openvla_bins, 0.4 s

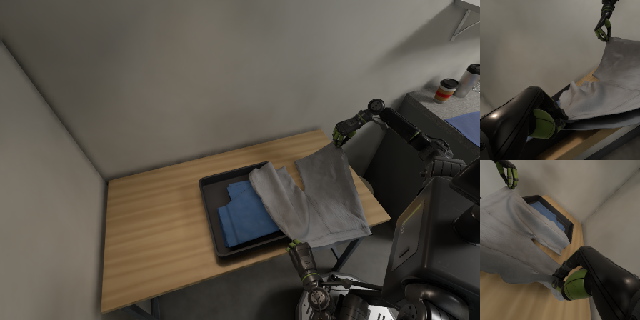R 473 -74 1208, -14 70 70, -95 10 -30, 0, tips 16 40 124, 22 52 126, 8 54 127, -13 47 122, -28 49 109. L 220 330 958, -9 6 99, 20 98 -4, 0, tips 12 -43 123, 21 -49 125, 4 -52 127, -12 -47 122, -27 -49 109. Base. Camera 1029, -4 -66 -75

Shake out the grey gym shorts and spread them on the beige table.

122 126 120 129 131 126 0 128 128 128 128 128 128 128 128 128 128 128 128 128 128 128 128 128 128 128 128 128 0 128 128 128 128 128 128 128 128 128 128 128 128 128 128 128 128 128 128
